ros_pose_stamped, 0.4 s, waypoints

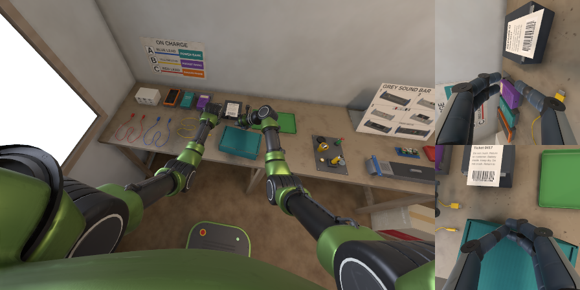R 712 -30 109, 41 14 -90, 18 -98 -7, 0, tips 0 -4 144, 12 5 146, -12 4 146. L 790 120 131, 89 0 -46, -46 0 -89, 22, tips 0 20 145, 12 -19 147, -12 -19 147. Base. Camera 103 11 874, 51 9 -86, 17 -99 0
right_pose: {position: {x: 0.7120, y: -0.0298, z: 0.1089}, orientation: {x: -0.972, y: -0.081, z: -0.215, w: 0.056}}
right_gripper: {position: 0.0000}
right_thumb: {thumb_x: 0.0000, thumb_y: -0.0044, thumb_z: 0.1436}
right_index: {index_x: 0.0115, index_y: 0.0055, index_z: 0.1457}
right_middle: {middle_x: -0.0115, middle_y: 0.0043, middle_z: 0.1457}
left_pose: {position: {x: 0.7896, y: 0.1201, z: 0.1310}, orientation: {x: -0.605, y: 0.606, z: -0.367, w: 0.364}}
left_gripper: {position: 0.0223}
left_thumb: {thumb_x: 0.0000, thumb_y: 0.0203, thumb_z: 0.1454}
left_index: {index_x: 0.0115, index_y: -0.0187, index_z: 0.1467}
left_middle: {middle_x: -0.0115, middle_y: -0.0194, middle_z: 0.1468}
base: {forward: 0.0000, left: 0.0000, turn_left: 0.000}

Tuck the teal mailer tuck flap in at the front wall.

right_pose: {position: {x: 0.7414, y: -0.0289, z: 0.0747}, orientation: {x: -0.975, y: -0.080, z: -0.198, w: 0.057}}
right_thumb: {thumb_x: 0.0000, thumb_y: -0.0038, thumb_z: 0.1433}
right_index: {index_x: 0.0115, index_y: 0.0053, index_z: 0.1457}
right_middle: {middle_x: -0.0115, middle_y: 0.0041, middle_z: 0.1456}
left_pose: {position: {x: 0.7899, y: 0.1198, z: 0.1306}, orientation: {x: -0.605, y: 0.605, z: -0.367, w: 0.365}}
left_index: {index_x: 0.0115, index_y: -0.0189, index_z: 0.1467}
left_middle: {middle_x: -0.0115, middle_y: -0.0193, middle_z: 0.1468}
